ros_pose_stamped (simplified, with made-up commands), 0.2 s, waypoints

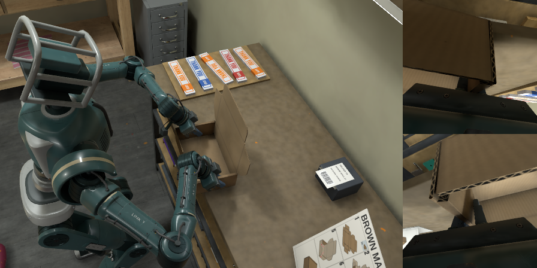R 484 -221 857, 58 -2 -81, 9 100 4, 18. L 496 30 847, 56 -4 -82, 9 100 1, 9. Base. Camera 89 -892 2039, 27 58 -77, 93 -36 5
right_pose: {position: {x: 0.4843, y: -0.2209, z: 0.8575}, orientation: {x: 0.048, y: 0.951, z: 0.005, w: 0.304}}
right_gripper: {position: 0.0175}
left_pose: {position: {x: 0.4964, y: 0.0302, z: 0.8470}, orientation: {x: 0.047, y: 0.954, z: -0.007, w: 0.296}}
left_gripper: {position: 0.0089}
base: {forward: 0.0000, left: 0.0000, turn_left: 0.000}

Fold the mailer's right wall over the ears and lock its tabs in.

right_pose: {position: {x: 0.4852, y: -0.2222, z: 0.8545}, orientation: {x: 0.050, y: 0.952, z: -0.018, w: 0.300}}
right_gripper: {position: 0.0085}
left_pose: {position: {x: 0.4962, y: 0.0282, z: 0.8440}, orientation: {x: 0.053, y: 0.953, z: -0.006, w: 0.297}}
left_gripper: {position: 0.0050}
base: {forward: 0.0000, left: -0.0001, turn_left: 0.000}
